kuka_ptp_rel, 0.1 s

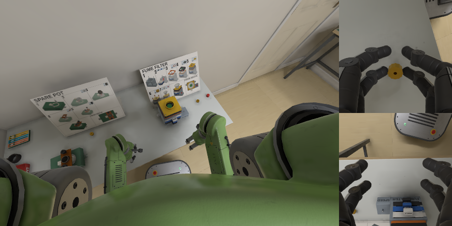R joints -3 -55 41 127 120 148 18, 232 -190 179, 1 0 -100, -26 97 0, 79, tips 18 -48 147, 18 47 146, -18 48 147, -18 -48 147. L joints 0 -42 21 115 142 115 129, 251 197 53, 0 0 -100, -97 23 0, 14, tips 19 16 146, 18 -14 146, -18 -19 147, -18 19 147. Torso joints 807. Base. Camera 92 -10 853, 44 -7 -89, -17 -99 0

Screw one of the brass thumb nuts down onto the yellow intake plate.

R: GRIP(79.6)
L: PTP_REL {A1 -0.05, A2 -0.20, A3 0.37, A4 0.34, A5 -0.43, A6 0.78, A7 -0.39}
L: GRIP(17.0)
L: SET_ring({ring_x 0.0, ring_y -1.8, ring_z 0.0})
